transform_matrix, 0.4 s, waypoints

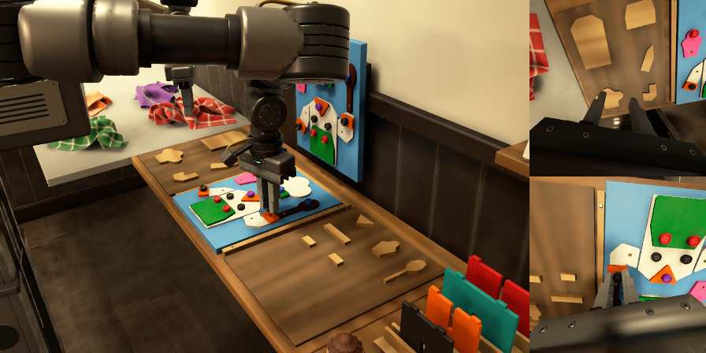R 435 -115 54, -1 0 -100, -45 89 0, 16. L 365 263 149, 0 0 -100, -28 -96 0, 41. Base. Camera 153 -964 607, 27 83 -48, 94 -34 -6
right matrix: -0.891 -0.454 -0.006 0.435 -0.454 0.891 -0.004 -0.115 0.007 -0.001 -1.000 0.054; gripper: 0.016
left matrix: 0.959 -0.283 -0.002 0.365 -0.283 -0.959 0.002 0.263 -0.003 -0.001 -1.000 0.149; gripper: 0.041
base: 0.000 0.000 0.000

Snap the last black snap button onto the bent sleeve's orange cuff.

right matrix: -0.891 -0.454 -0.005 0.437 -0.454 0.891 -0.001 -0.115 0.005 0.001 -1.000 0.050; gripper: 0.000
left matrix: 0.957 -0.291 0.003 0.366 -0.292 -0.957 0.002 0.262 0.002 -0.003 -1.000 0.148
